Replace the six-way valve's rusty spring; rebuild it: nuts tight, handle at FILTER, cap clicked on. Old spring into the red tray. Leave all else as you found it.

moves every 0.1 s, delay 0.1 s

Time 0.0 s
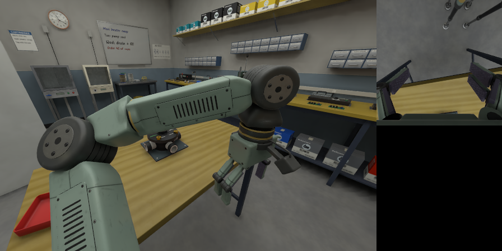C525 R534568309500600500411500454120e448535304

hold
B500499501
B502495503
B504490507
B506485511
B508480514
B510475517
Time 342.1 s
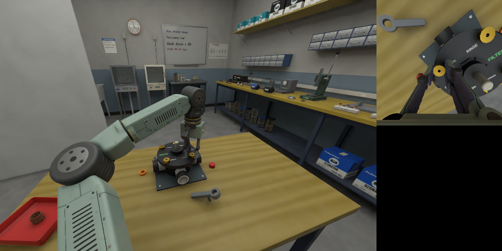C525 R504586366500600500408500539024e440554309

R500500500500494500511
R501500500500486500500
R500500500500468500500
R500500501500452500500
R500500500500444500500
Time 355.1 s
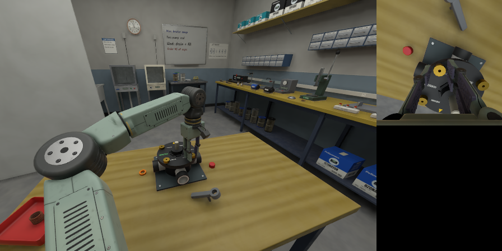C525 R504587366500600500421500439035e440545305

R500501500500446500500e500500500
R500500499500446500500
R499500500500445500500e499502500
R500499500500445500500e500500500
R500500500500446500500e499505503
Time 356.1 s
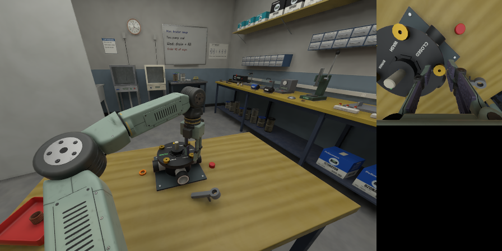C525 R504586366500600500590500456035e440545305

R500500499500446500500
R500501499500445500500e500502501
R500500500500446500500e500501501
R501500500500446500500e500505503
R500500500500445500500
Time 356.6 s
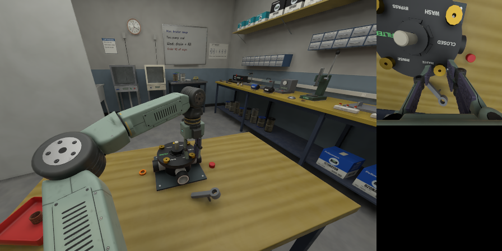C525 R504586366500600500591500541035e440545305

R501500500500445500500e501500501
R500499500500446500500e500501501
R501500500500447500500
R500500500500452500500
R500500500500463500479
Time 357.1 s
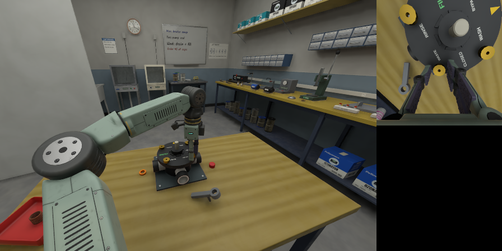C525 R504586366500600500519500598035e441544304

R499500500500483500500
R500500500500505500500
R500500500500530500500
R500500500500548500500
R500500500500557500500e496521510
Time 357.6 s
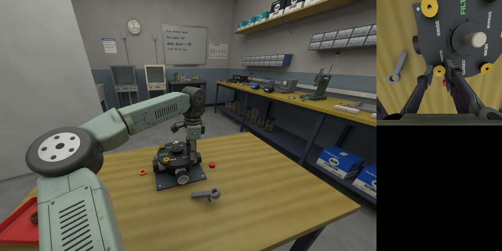C525 R504586366500600500494500600024e441542303

R500500500500558500500
R500500500499559500500
R500500500499558500500
R500500500499558500500
R500500500500557500500e500508504
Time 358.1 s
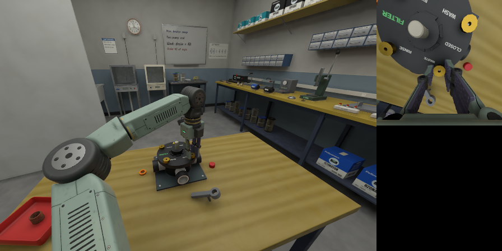C525 R504586366500600500576500565023e440551308

R500500500500559500500e500503502
R500500500500558500500
R500500500500558500500e500498499
R499500500500558500500
R499500500500559500500e500502501
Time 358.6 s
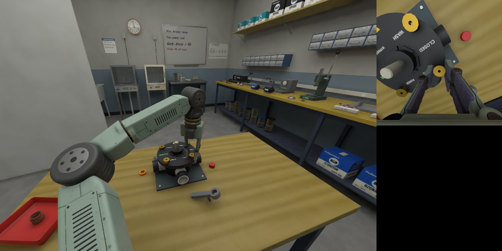C525 R504587366500600500592500461023e440554309

R499500500500558500500e500499500
R499500500500557500500
R499500500500558500500e500496498
R499500500500558500500
R499500500500557500500e501501501
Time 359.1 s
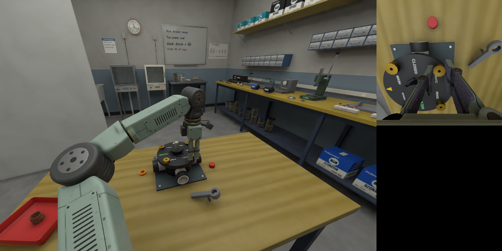C525 R504587366500600500514500401023e440554309

R499500501500558500500e500498499
R499500501500558500500
R500500501500558500500e500499500
R500500501500556500500e500498499
R500500501500548500500
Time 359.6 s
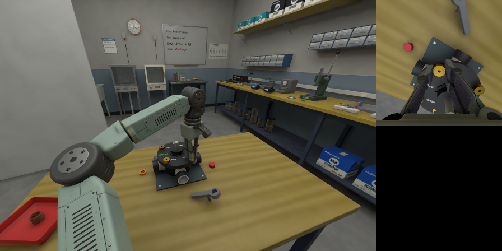C525 R504587366500600500422500437023e440554309

R500500501500540500500
R500500501500531500500e500500500
R500500501501522500500e500490496
R500500501501512500500
hold
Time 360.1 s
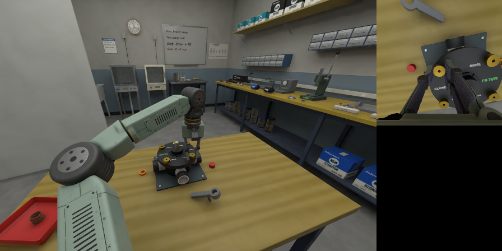C525 R504587366500600499400500493023e440553309

R500500501500502500500
hold
R500500500500500500500
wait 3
R500500500500500500515
hold
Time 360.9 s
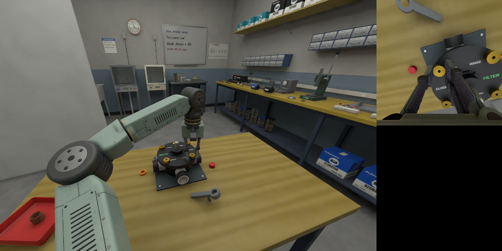C525 R504587366500600500400500499023e440553309

hold
hold
hold
hold
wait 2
R500490501500501500500
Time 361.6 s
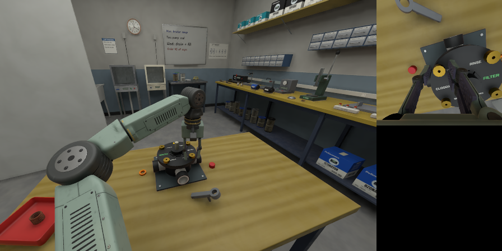C525 R504587366500600500400500499039e440553309

R499479501500501500506
R490465501500498500500
R479459500501495500500
R463464500501493500500
R451474500500492500500
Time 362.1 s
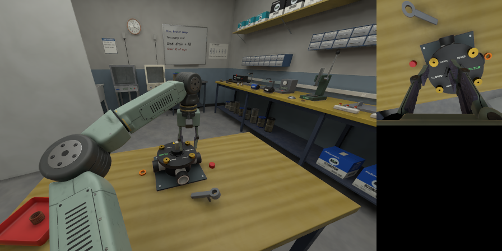C525 R498572366500600500400500496045e441547307

R443487501499491500500
R441494501500491500500
R442502500500491501500
R442509500500491501500
R446521500500491501500
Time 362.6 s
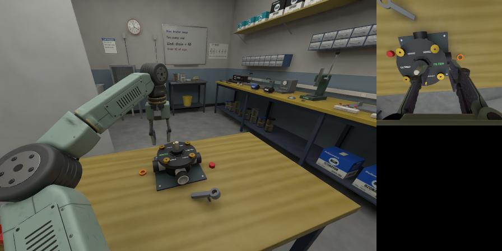C525 R472567366501600500402501482045e430546296

R452531500500491500500e477514479
R462542500500491500500e480509478
R472549500500491500500e483511482
R481555500500491501500
R489554500500492500500
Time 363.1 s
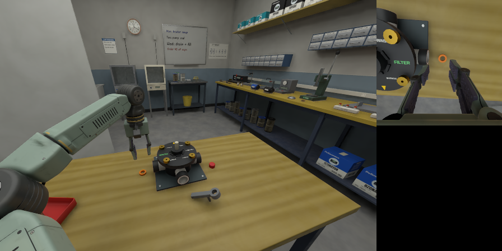C525 R449587366500600500407500465045e420552286

R495544500500494500500
R498532500
R499516500
R500505500500499500500
hold
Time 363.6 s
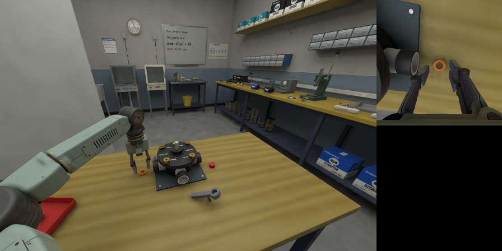C525 R446605366500600500409500458045e415561283

hold
R500506500
R500512500
R500515500
R500512500
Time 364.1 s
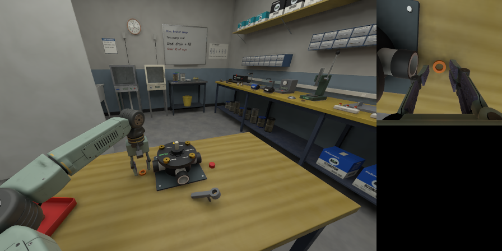C525 R446608366500600500410500457045e415562283

R500508500
hold
hold
R501500500500500500477
hold
R500500500
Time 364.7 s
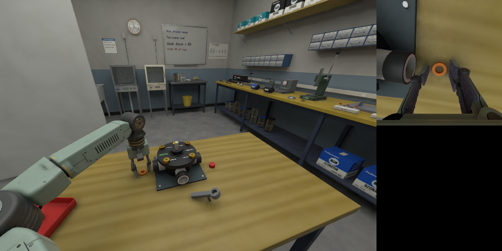C525 R446610366500600500410500457045e414564283

hold
hold
hold
hold
hold
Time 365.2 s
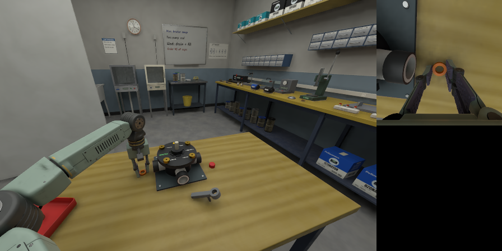C525 R446610366500600500410500457029e414564283

hold
hold
R500497500
R500491500
R501477500500498500500
R502464500500495500500
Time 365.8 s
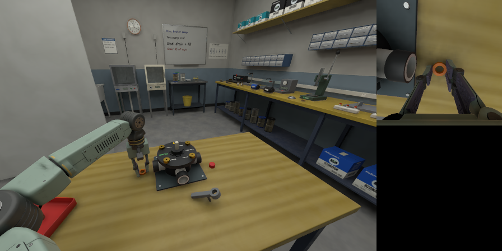C525 R446610366500600500410500457029e414563283

R504451501500492500500
R506446502500490500500
R511444503500490501500
R518445504500490501500
R527452506500489500500
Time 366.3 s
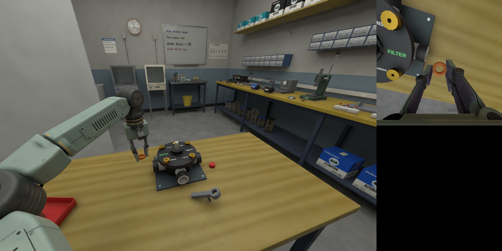C525 R449585367500600500416500445029e420551286

R536459509500489500500
R546474512500489500500
R553488513500490500500
R555499513500490500500
R553504512500490500500
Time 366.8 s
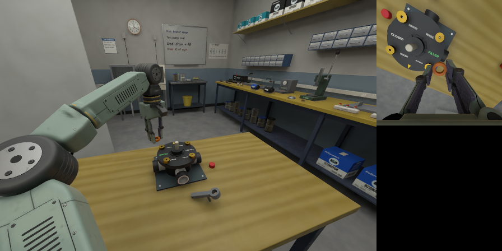C525 R469567372500600500428500430029e434540296

R540509509501492500500
R526512506
R512509503500498499500
hold
hold
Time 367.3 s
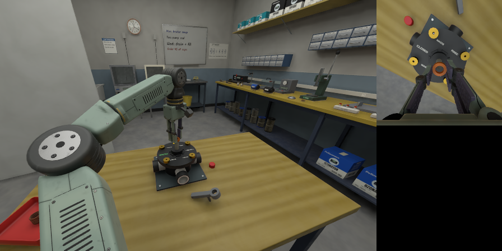C525 R487571376500600500436500423029e442540303

hold
hold
R500502500
R500505500
R500507500
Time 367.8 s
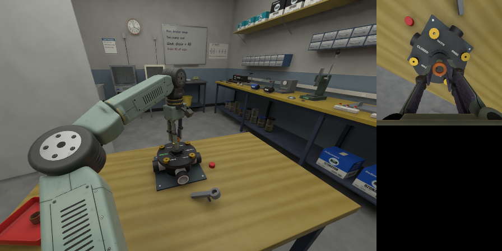C525 R487571376500600500437500423029e442540303

R500509500
R500516500e494503497
R500522500
R500521500
R500515500
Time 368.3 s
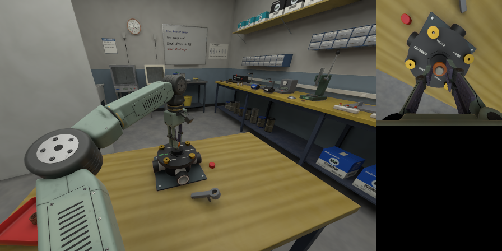C525 R487578376500600500437500423029e440542303

hold
R500501500
hold
hold
R500500500500500500516
hold
